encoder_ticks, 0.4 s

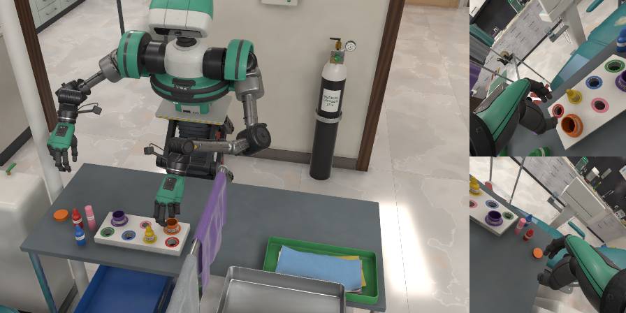R joints 29 55 -11 122 47 -87 32, 492 -288 160, 0 0 -100, 100 0 0, 40, tips 15 19 125, 24 74 125, 6 75 125, -10 40 66, -21 39 59. L joints 57 19 -40 86 26 -82 30, 627 92 118, 1 1 -100, -99 12 -1, 40, tips 15 -19 124, 24 -74 125, 6 -74 125, -10 -40 66, -21 -39 59. Torso joints 258. Base. Camera 1620 497 1115, -79 -16 -59, -20 98 1
2378,2671,1919,3434,2577,1053,2410,40,15,19,125,24,74,125,6,75,125,-10,40,66,-21,39,59,2693,2265,1593,3027,2343,1111,2389,40,15,-19,124,24,-74,125,6,-74,125,-10,-40,66,-21,-39,59,258,0,0,2048

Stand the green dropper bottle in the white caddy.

2378,2671,1918,3435,2577,1052,2410,40,15,19,125,24,75,125,6,75,125,-10,41,66,-21,39,60,2636,2365,1649,3123,2407,1103,2338,42,15,-18,124,24,-74,125,6,-75,125,-10,-40,66,-21,-39,59,258,0,0,2048
